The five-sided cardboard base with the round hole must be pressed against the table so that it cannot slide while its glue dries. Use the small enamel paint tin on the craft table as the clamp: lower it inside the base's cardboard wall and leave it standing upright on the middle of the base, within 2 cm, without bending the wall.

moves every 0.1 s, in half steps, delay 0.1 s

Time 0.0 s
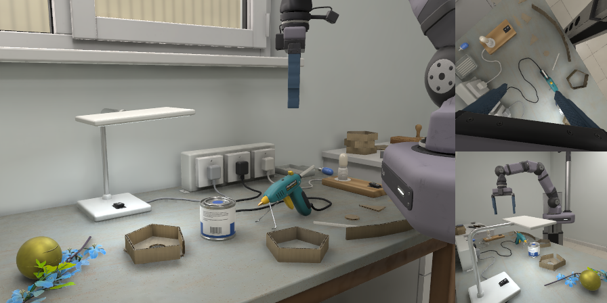C510 R539515497500600499483499401128e568433428

hold
R490508490500502503500
R474522472502502504500
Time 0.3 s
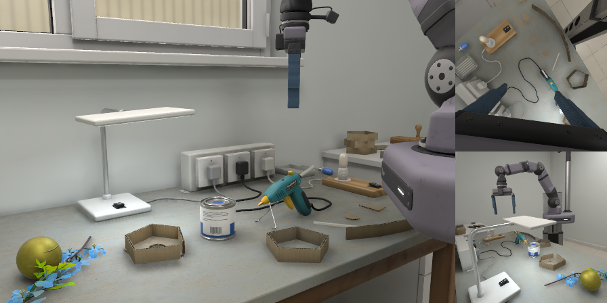C510 R538516496499600499483499401128e568433427

R457534451502504507500
R444540435502504507500
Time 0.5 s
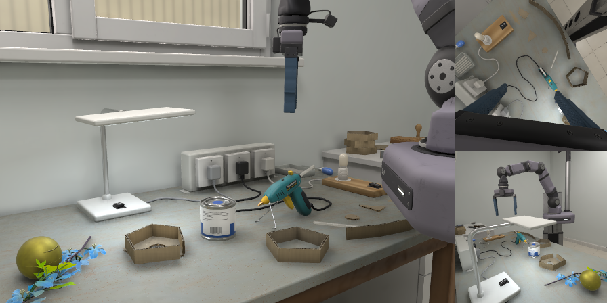C510 R534519491497600500481500402128e568432424

R439540429502504507500
R438540427501504508500
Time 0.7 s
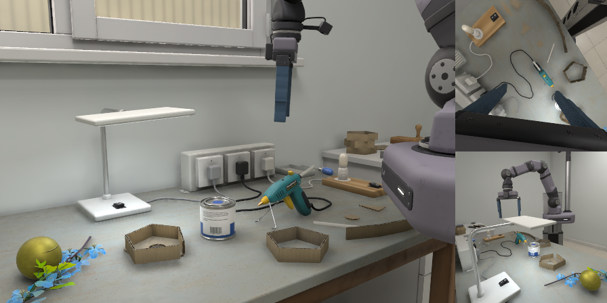C510 R529523485496600501480500402128e568431422

R438540427501506508500
R438540427501506508500
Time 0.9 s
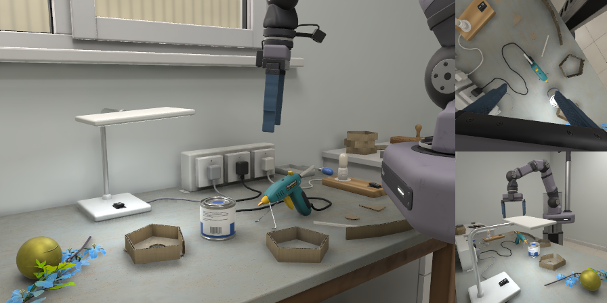C510 R522527477493600502479500402128e568429418

R436542426503504510500
R438546427501504511500
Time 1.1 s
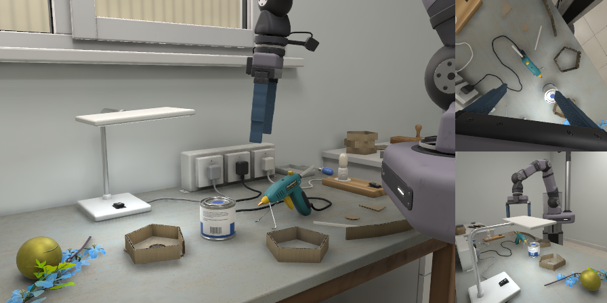C510 R514533467489599504476501403128e566428413

R441550433500504510500
R442556438501504508500
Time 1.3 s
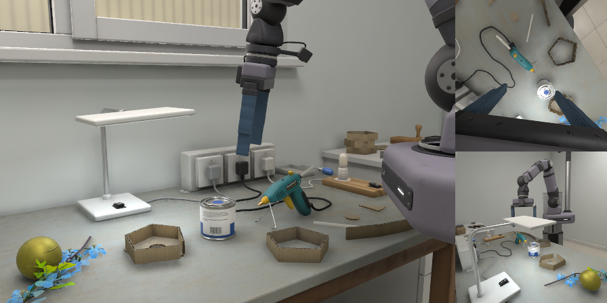C510 R509537462487599504475501403128e566428412

R446562446501504508500
R452564457501504508500
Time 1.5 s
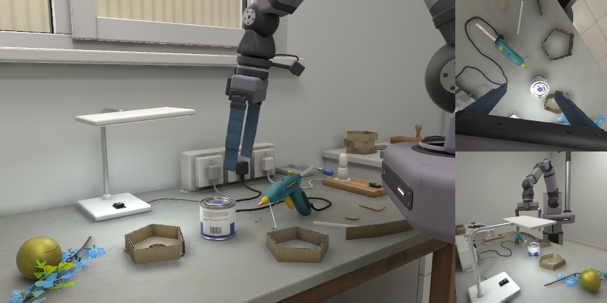C510 R503543455484599505473501404128e563429412

R466556473501504508500
R477546484501504506500
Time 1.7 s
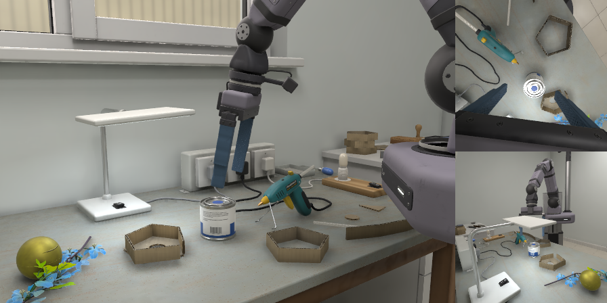C510 R498551450481598506471500404128e557431413

R487530494
R494514498500500503500
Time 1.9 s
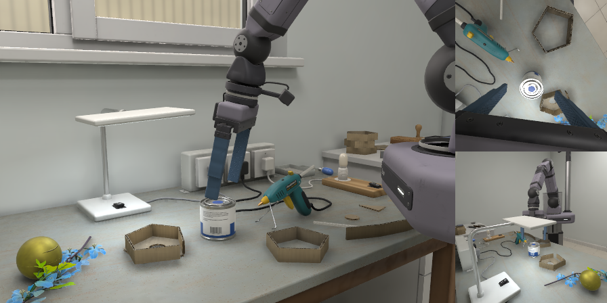C510 R496555450480598506470500405128e556432413

hold
hold
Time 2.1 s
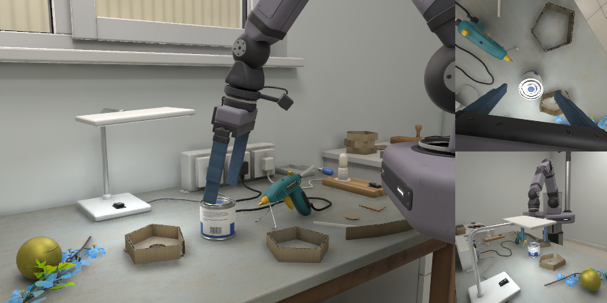C510 R496555450479598507470500405128e555432414

R500502500
R494522501
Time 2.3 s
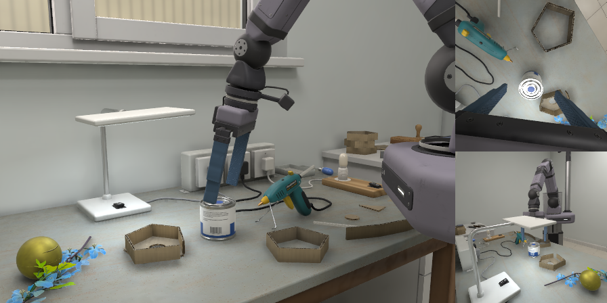C510 R496555450479598507470500404128e555432414

R490542503
R489548504
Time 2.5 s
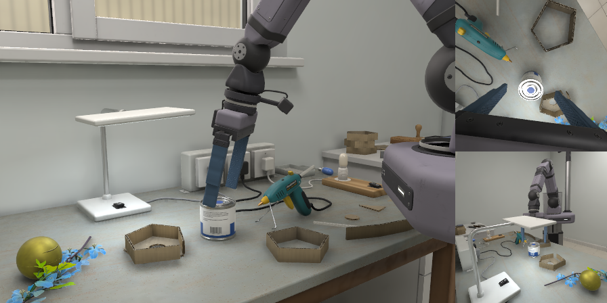C510 R495558450479598506470500404128e554433415

R489544504
R493532502
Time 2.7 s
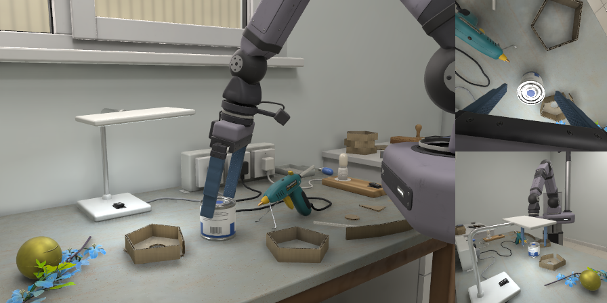C510 R494564450480598506470500404128e550435417

R496522502500500500460
R496514502500500500460
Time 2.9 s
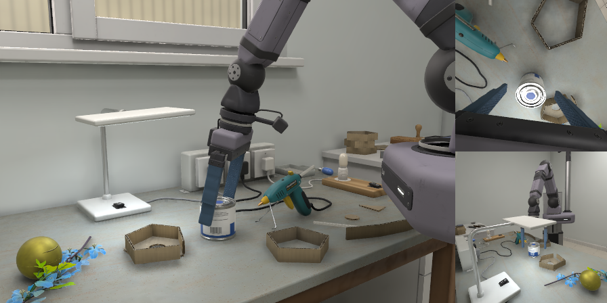C510 R493567450479598506471500404128e548437419

R497508500500500500460
R500502500500500500460
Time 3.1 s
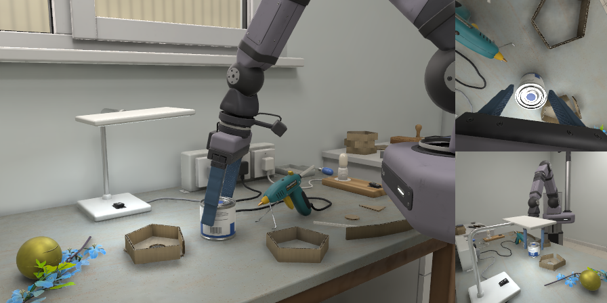C510 R493568451479598506471500404084e546438419

R500500500500500500460
R500500500500500500490
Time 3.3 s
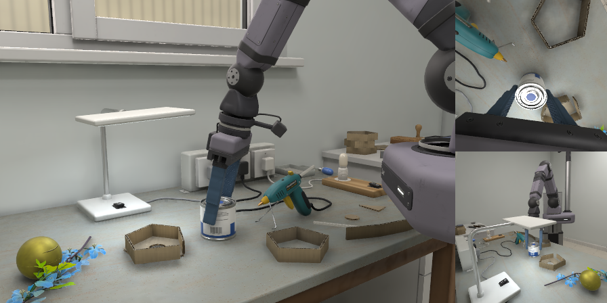C510 R493568450480598506471500404073e546439419

R500500500500500500490
R500500500500500500490
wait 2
R498484499
R495466496500504500500
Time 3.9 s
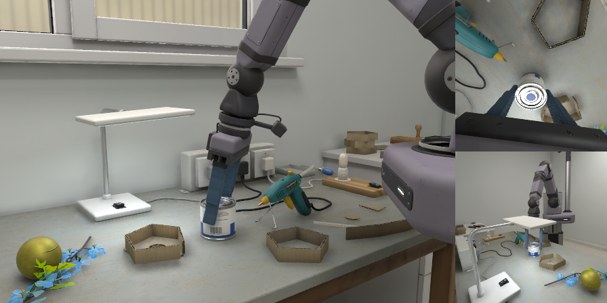C510 R493568450479598506471500404073e546439420

R483448489500508500500
R469442481500512500500
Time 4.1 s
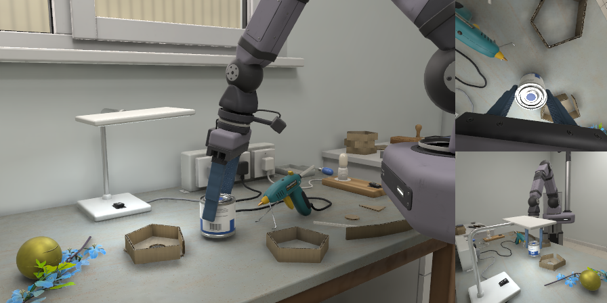C510 R493565450480598506469500405073e548437418

R451448469502514501500
R438462459500516500500
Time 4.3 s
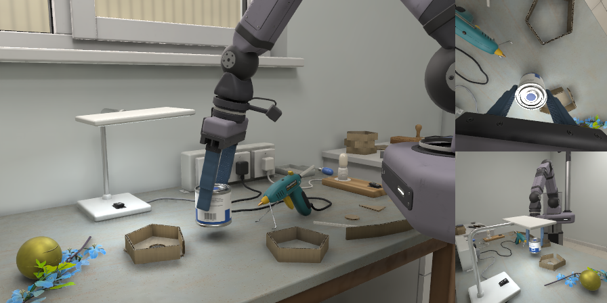C510 R490559448480598507465500406073e549435415

R429478454499516502500
R429492454499516502500
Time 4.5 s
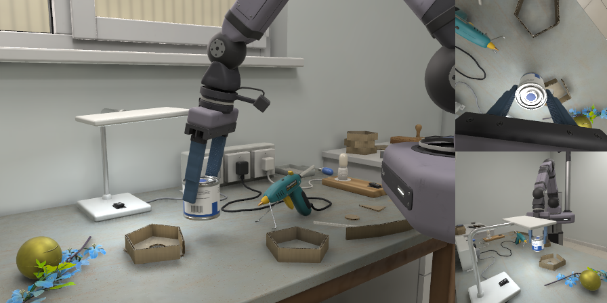C510 R481554443481598509458501409073e546436411

R432504456499514502500
R440510460499514502500
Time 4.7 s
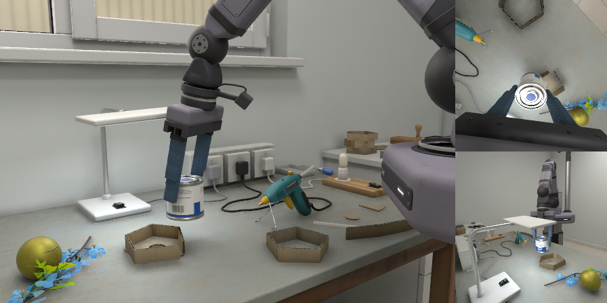C510 R476554439481598510454500411073e544437410

R452512470499512502500
R468512479502508501500
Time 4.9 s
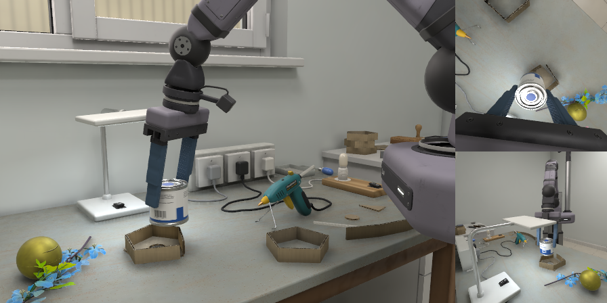C510 R469555434482598511450500414073e540439408

R483506489
R495500496
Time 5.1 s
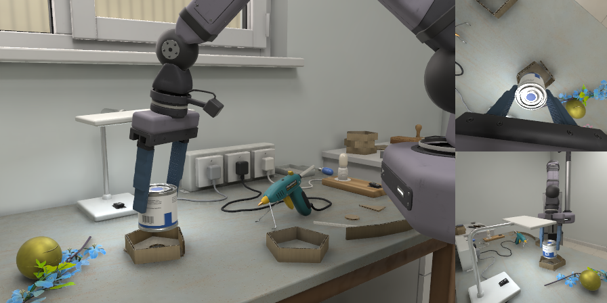C510 R465557432482598512447500415073e537441407

hold
hold
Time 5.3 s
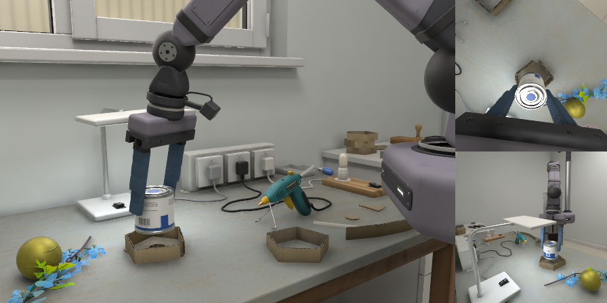C510 R465557432482598512447501415073e536442407

R502514501497500500500
R502528501
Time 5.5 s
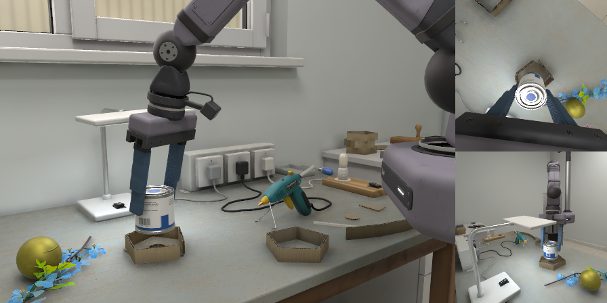C510 R465557432482598512447500415073e536442408

R502534501
R500530500
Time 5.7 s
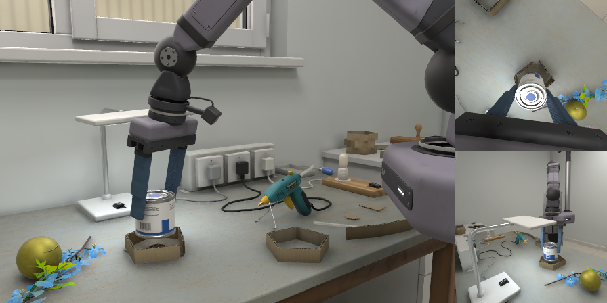C510 R465560432482598511447499415073e535443408

R503526500
R500520500
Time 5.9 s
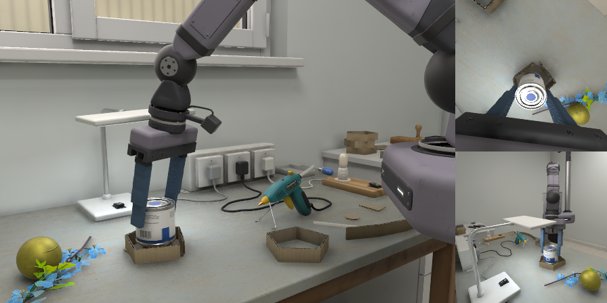C510 R465564432482598511447499415073e533444408

R500514500
R500510500500500500540
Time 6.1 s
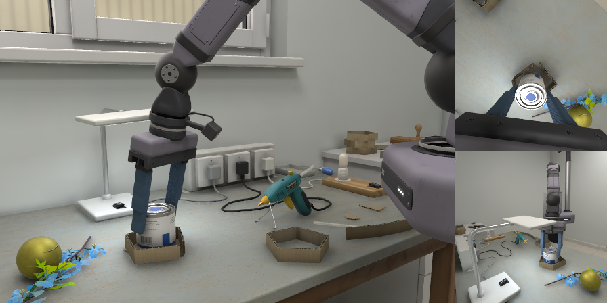C510 R465567432482598511447499415073e532446409

R501506498500500500540
R501506498500500500540
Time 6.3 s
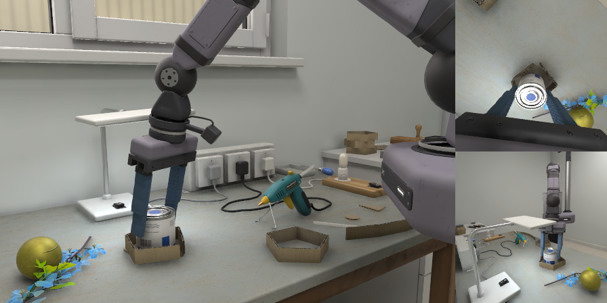C510 R465567432482598511447499415074e532446409

R500502500500500500523
hold
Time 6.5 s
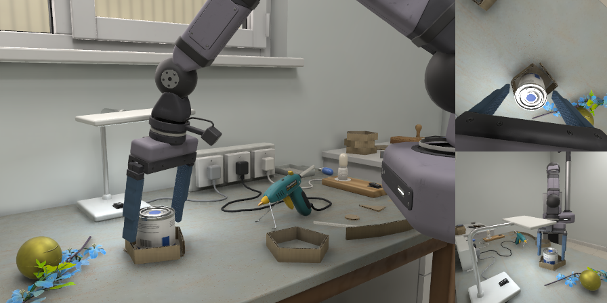C510 R465568432482598511447499415113e532446409

hold
hold
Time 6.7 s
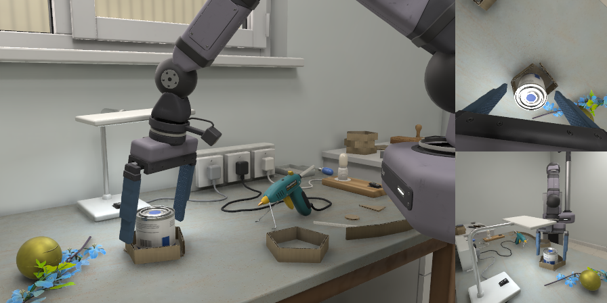C510 R465568432482598511447499415128e532446409

hold
R504482498
R508460496
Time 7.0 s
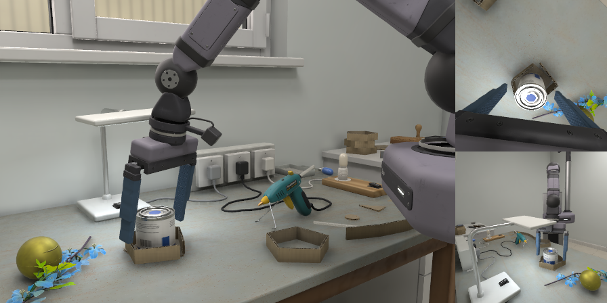C510 R465568432482598511447499415128e532446409

R511436493
R512422492
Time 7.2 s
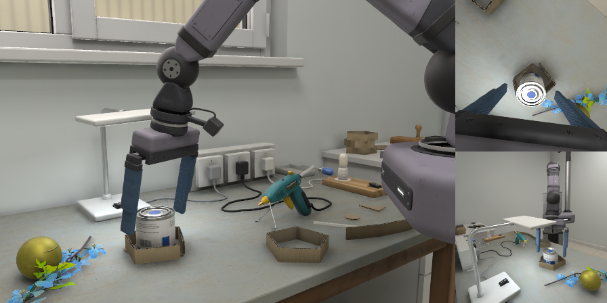C510 R466562431481598511446499416128e534444408

R513416493
R513418493
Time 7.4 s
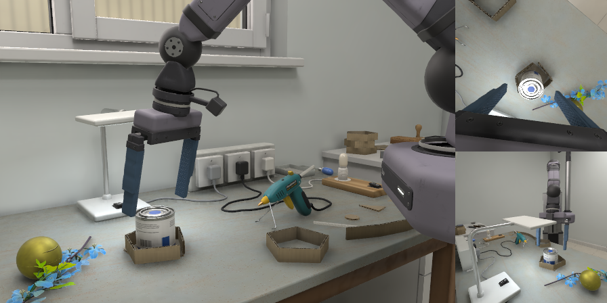C510 R467553430481598511447499415128e539440407

R511424493
R508432493
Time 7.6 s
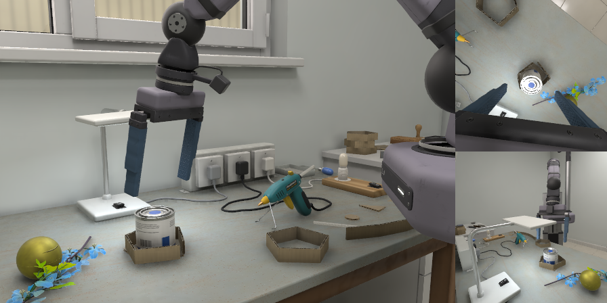C510 R469544430481598511447499415128e544436405

R505460497
R501486498
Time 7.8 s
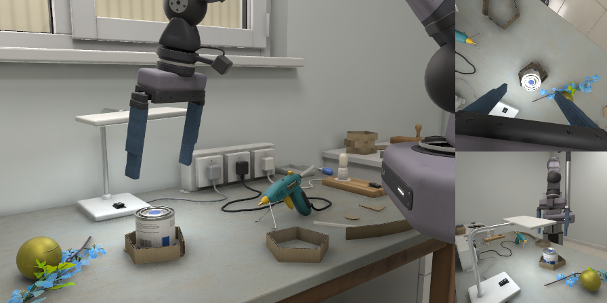C510 R470537429481598511447499415128e548433404

R499500502
hold
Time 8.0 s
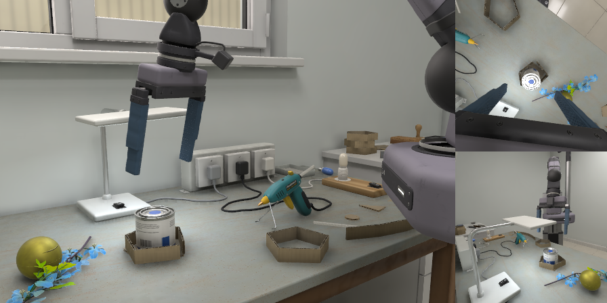C510 R469537429481598511447499415128e548433404

hold
hold
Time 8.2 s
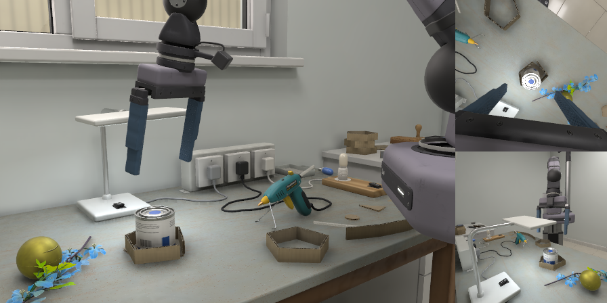C510 R470537429482598511447499415128e548433404

hold
hold
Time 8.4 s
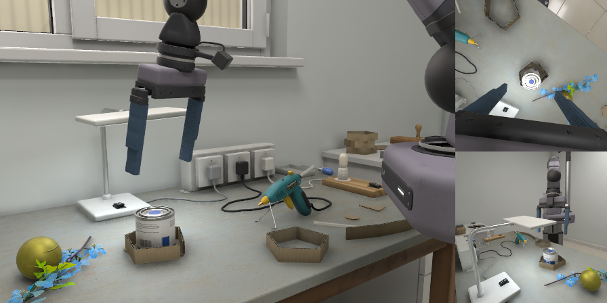C510 R470537429482598511447499415128e548433404

hold
hold
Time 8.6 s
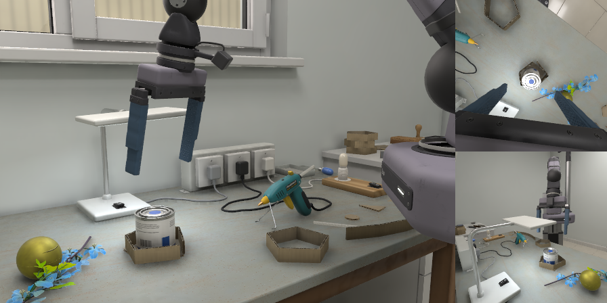C510 R470537429482598511447499415128e548433404

hold
hold
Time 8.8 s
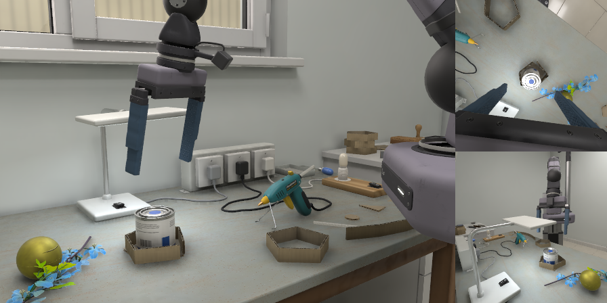C510 R470537429482598511447499415128e548433404

done
